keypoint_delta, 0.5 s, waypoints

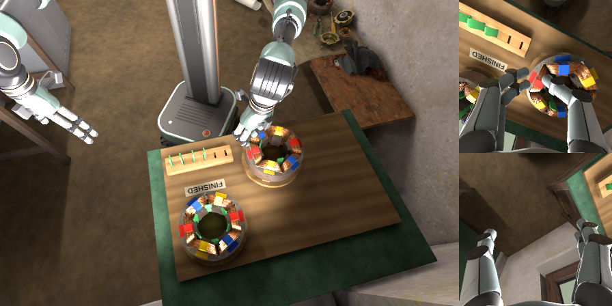R -431 536 347, 0 100 0, 94 0 -34, 126, tips 0 -75 146, 12 74 147, -12 74 147. L 56 597 355, -11 99 2, 81 8 58, 19, tips 0 19 145, 12 -18 146, -12 -16 147. Base. Camera 756, 0 89 45, 100 0 0

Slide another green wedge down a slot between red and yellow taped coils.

R500500500i500500500m500500500 L384515496485500494509500483t500500500i500501500m500499500 B500500500
